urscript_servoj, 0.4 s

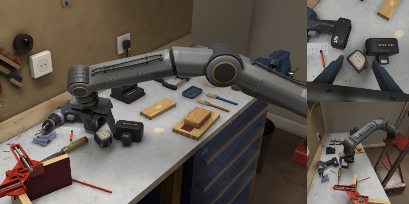R joints -37 58 46 -27 85 -68, 732 362 77, 16 -44 -88, -94 -34 0, 82. Torso joints 594. Camera -139 1197 863, 53 -69 -50, -79 -62 2
servoj([-0.6500, 1.0112, 0.8059, -0.4646, 1.4837, -1.1926])
rq_move(92)
set_torso([0.594])

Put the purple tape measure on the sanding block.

servoj([-0.6398, 1.0278, 0.8398, -0.4686, 1.4330, -1.1785])
